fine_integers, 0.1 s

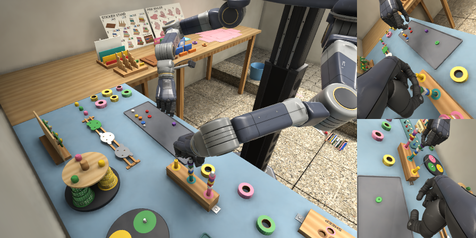R 471 -163 943, 2 2 -100, 63 78 3, 11, tips 17 28 106, 18 65 108, 7 43 74, -10 40 66, -21 39 60. L 584 69 941, 0 -2 -100, 26 96 -2, 0, tips 18 -39 104, 20 -51 105, 7 -45 63, -10 -43 57, -22 -41 51. Base. Camera 907 356 1444, -53 -58 -62, -74 67 0
47116,-16276,94293,10401,29546,438,1098,1732,2844,10649,1773,6544,10817,659,4341,7387,-960,4018,6592,-2101,3920,5958,58398,6896,94132,4146,31125,-261,0,1843,-3907,10431,1972,-5123,10544,669,-4479,6317,-1013,-4265,5656,-2192,-4146,5136,0,0,0

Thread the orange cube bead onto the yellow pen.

47170,-16243,94272,10406,29552,432,1085,1729,2856,10643,1771,6546,10812,659,4343,7399,-964,4027,6573,-2114,3897,5934,58496,6899,94167,2927,31338,-339,0,1830,-4050,10489,1872,-5323,10644,668,-4480,6484,-1020,-4279,5754,-2086,-4146,5253,8,-17,-2
